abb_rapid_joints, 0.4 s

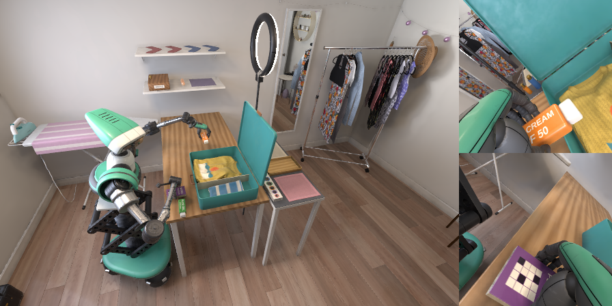R joints 58 52 -63 131 79 -65 -24, 338 -34 806, 0 0 -100, -5 100 0, 82, tips 15 -4 125, 21 92 126, 4 92 125, -13 92 121, -28 90 109. L joints 84 61 -51 100 60 -76 33, 622 301 1016, 15 0 -99, -99 0 -15, 39, tips 15 -17 124, 21 -71 126, 4 -71 125, -12 -72 122, -27 -88 110. Torso joints 178. Base. Camera 394 -1147 1895, 23 78 -58, 96 -27 2
T_ROB_R: MoveAbsJ [58.1,52.3,-62.6,131.2,79.3,-65.1,-24.4], vmax, fine, tool0;
T_ROB_R: g_MoveTo 81.7;
T_ROB_R: Set_thumb [15.0,-4.3,125.2];
T_ROB_R: Set_index [20.7,92.3,126.0];
T_ROB_R: Set_middle [3.8,92.5,125.1];
T_ROB_R: Set_ring [-12.5,92.4,121.5];
T_ROB_R: Set_little [-27.9,90.1,108.9];
T_ROB_L: MoveAbsJ [84.3,61.1,-50.5,100.4,60.5,-76.4,32.7], vmax, fine, tool0;
T_ROB_L: g_MoveTo 39.5;
T_ROB_L: Set_thumb [15.2,-16.8,124.4];
T_ROB_L: Set_index [21.4,-71.1,125.5];
T_ROB_L: Set_middle [4.0,-71.4,125.4];
T_ROB_L: Set_ring [-12.1,-71.7,121.7];
T_ROB_L: Set_little [-27.4,-88.3,109.5];
Set_torso [178.1];
Set_base [0.0,0.0,0.0];

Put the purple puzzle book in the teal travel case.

T_ROB_R: MoveAbsJ [62.3,52.4,-60.4,132.7,83.4,-67.9,-21.4], vmax, fine, tool0;
T_ROB_R: g_MoveTo 66.5;
T_ROB_R: Set_thumb [14.5,11.3,127.7];
T_ROB_R: Set_index [20.7,83.9,126.7];
T_ROB_R: Set_middle [4.0,86.1,124.8];
T_ROB_R: Set_ring [-12.4,88.7,121.6];
T_ROB_R: Set_little [-27.9,90.1,109.1];
T_ROB_L: g_MoveTo 25.0;
T_ROB_L: Set_thumb [14.2,-31.8,122.4];
T_ROB_L: Set_index [21.3,-62.9,123.5];
T_ROB_L: Set_middle [3.7,-68.1,124.3];
T_ROB_L: Set_ring [-12.1,-68.7,120.7];
T_ROB_L: Set_little [-27.5,-89.4,109.5];
Set_base [0.1,0.2,0.0];
